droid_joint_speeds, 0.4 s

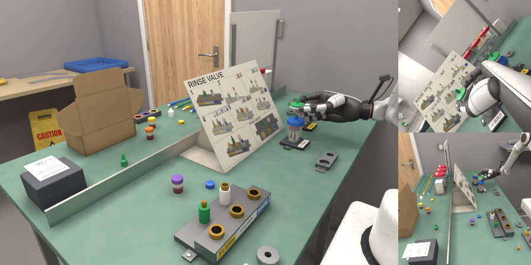R joints 78 47 99 50 107 -90, 435 -415 144, 61 79 -6, 79 -61 -5, 25, tips 21 34 177, 22 97 178, 9 64 89, -14 61 79, -31 60 72. Torso joints 515. Base. Camera 129 447 452, 60 -68 -42, -76 -65 -3

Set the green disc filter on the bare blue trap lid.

[0.00, 0.06, -0.03, 0.00, 0.00, -0.03, 0.93, 0.000, 0.000, 0.000, 0.000, 0.000, 0.000, 0.000, 0.000, 0.000, 0.000, 0.000, 0.000, 0.000, 0.000, 0.000, 0.000, 0.000, 0.000, 0.000]
